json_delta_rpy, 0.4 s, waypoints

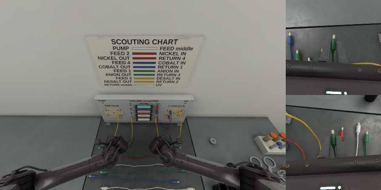R 389 -197 95, 19 -62 -76, -97 -23 -5, 12. L 388 234 96, 18 60 -78, 98 -19 8, 12. Base. Head 0 48. Camera 133 -1 852, 67 0 -74, 0 -100 0

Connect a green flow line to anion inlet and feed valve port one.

{"right": {"position": {"x": 13.3, "y": 59.5, "z": 29.2}, "rotation": {"roll": 1.6, "pitch": -3.3, "yaw": 20.4}, "grip": 0.00}, "left": {"position": {"x": 13.3, "y": 5.2, "z": 27.4}, "rotation": {"roll": -4.6, "pitch": -8.3, "yaw": -22.1}, "grip": 0.00}, "base": {"forward": 0.2, "left": 0.0, "turn_left": 0.0}, "head": {"pan": 0.1, "tilt": 0.0}}
